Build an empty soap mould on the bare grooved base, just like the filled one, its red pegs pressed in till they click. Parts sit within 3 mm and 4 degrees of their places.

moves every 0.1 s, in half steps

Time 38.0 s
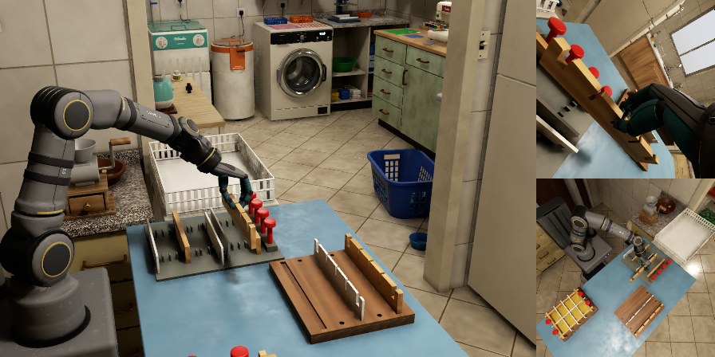C523 R480649564510598482595495530008t513529604i521549605m506550606e406573504

R596500425
R592500420
R587498412499500498500
R582498407
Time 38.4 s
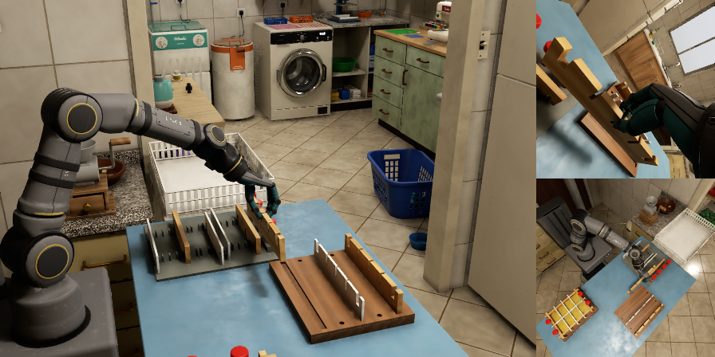C523 R498649549511597481595495530008t513529605i520549605m505549606e411574502

R577498401497500499500
R572500397
R568506392497502499500
R561516392
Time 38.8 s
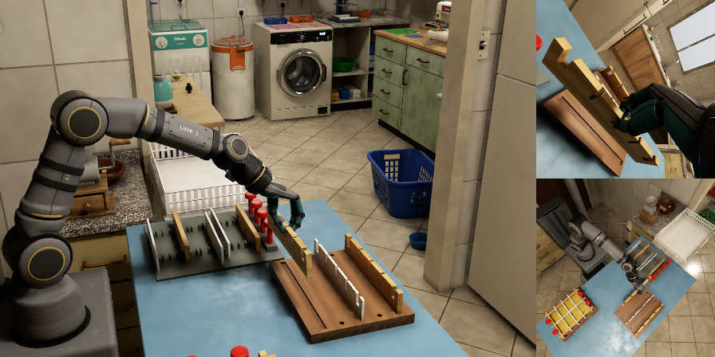C523 R510649531511597479595495530008t513529605i520549605m505549606e415574499

R548542407497500499500
R534568428497500499500
R519582458
R508578480
